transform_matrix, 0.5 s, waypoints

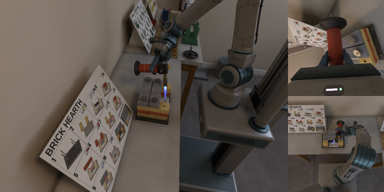R 445 28 184, 30 68 -66, -29 -59 -75, 41. Base. Camera 397 753 683, 8 -73 -68, -98 -17 6
matrix: 0.906 -0.295 0.304 0.445 -0.423 -0.594 0.684 0.028 -0.021 -0.748 -0.663 0.184; gripper: 0.041
base: 0.000 0.000 0.000

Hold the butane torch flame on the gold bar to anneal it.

matrix: 0.944 -0.009 0.329 0.420 -0.224 -0.751 0.621 0.056 0.241 -0.660 -0.711 0.181; gripper: 0.031
